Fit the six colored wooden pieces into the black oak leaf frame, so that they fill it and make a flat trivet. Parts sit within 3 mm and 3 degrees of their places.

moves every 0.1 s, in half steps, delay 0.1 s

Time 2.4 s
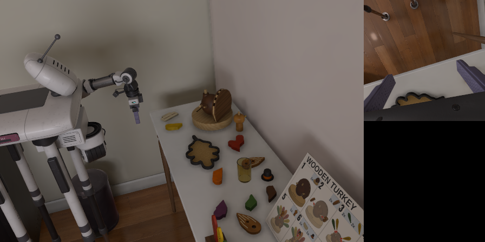C531 R412726649500600500486500599110e327695664

hold
B503497501
B511490505
B522481510
B532473514
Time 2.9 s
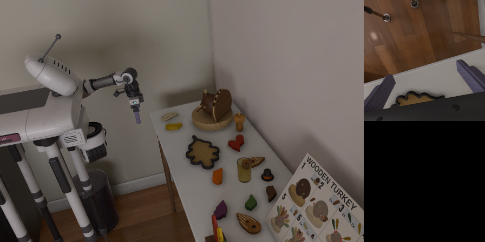C531 R414726649500600500485501599110e329695663

B539467517
B541465518
B539466518
B534470515
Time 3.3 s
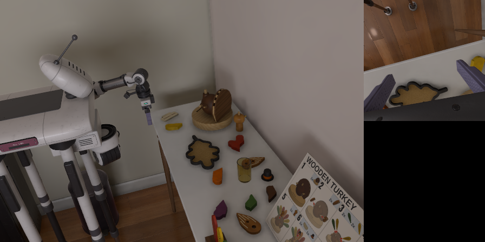C531 R429727642500600500481500598110e341695654

B526478512
B515487507
hold
hold
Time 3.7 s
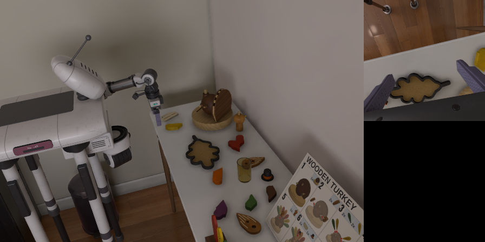C531 R438727639500600500478500597110e352695647

hold
hold
hold
hold
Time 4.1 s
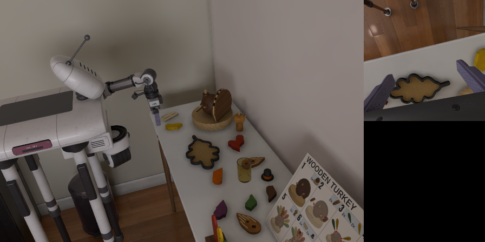C531 R437727639500600500478500597110e351695647

hold
R511504487500506500500
R527510471500512500460
R545516453500526500460
R557520439500538500460e566492531
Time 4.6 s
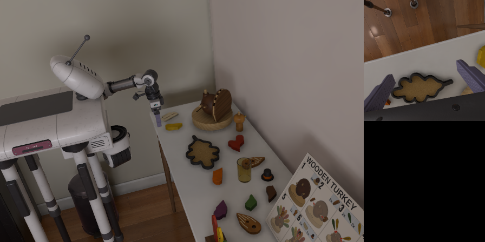C531 R439727637500600500482500598110e354695648

R566522427500546500500e584490533
R571524420500550500460e597488532
R573526419500552500471e609492529
R573526419499552498500e615496524
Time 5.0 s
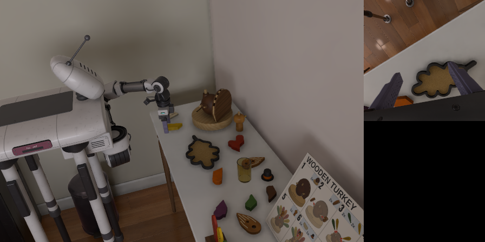C531 R453732623499600500513500599075e371693655

R573526419499552498500e617496515
R573526419499552498500e621496506
R574526420500552500500e625498497
R574526420500552500500e626504490
